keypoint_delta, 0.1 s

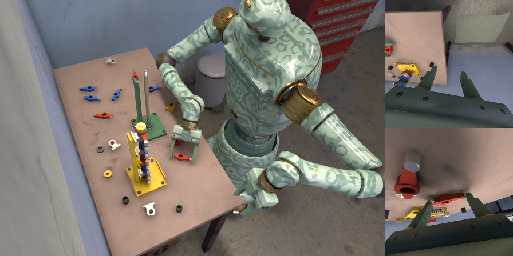R 42 996 606, -15 74 -66, 97 -1 -23, 81. L 225 841 354, -41 91 -10, 24 0 -97, 56. Base. Camera 1018, 7 80 60, 100 -8 0

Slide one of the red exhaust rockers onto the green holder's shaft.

R500467502508501500488501501 L500500500 B500500500
